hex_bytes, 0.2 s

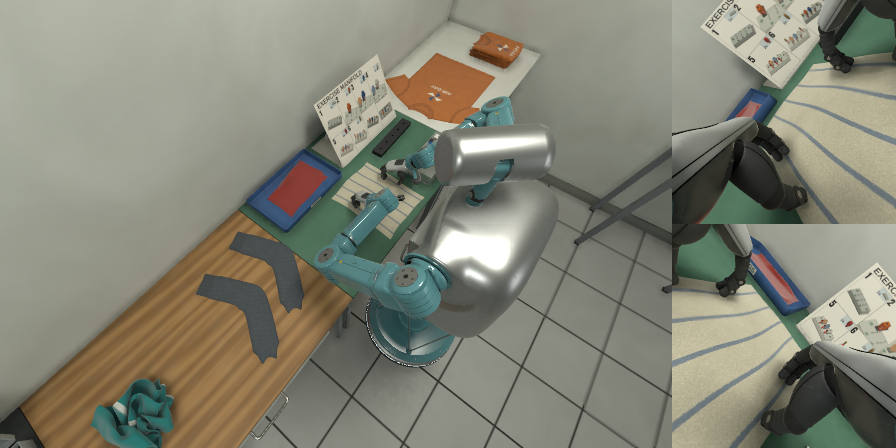R 226 1047 797, 2 100 5, -88 0 47, 50, tips 15 14 124, 21 79 125, 4 80 125. L 95 1047 645, -4 100 -3, 61 0 -79, 51, tips 15 -14 125, 21 -80 125, 4 -80 126. Base. Camera 1064, -1 87 49, 100 1 0

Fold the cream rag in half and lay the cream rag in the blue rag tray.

80580682680080080078D8008008008008008008008008007FE802823800800800779800800800800800800800800800800800800
